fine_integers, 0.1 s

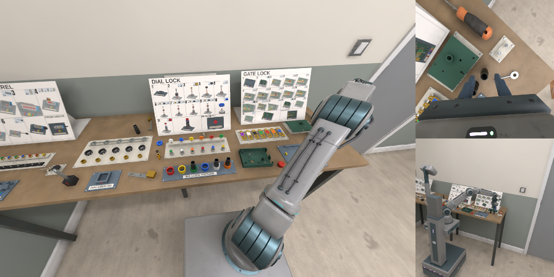R 477 -529 77, 10 -9 -99, -70 -71 0, 44. Base. Head -7 46. Camera 3 141 563, 69 -8 -72, -11 -99 0
47694,-52869,7744,28530,-11720,1924,4428,0,0,0,-1148,8082

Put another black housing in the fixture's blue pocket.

47817,-52889,5163,28528,-11732,1929,4429,-4,2,0,-1138,8083
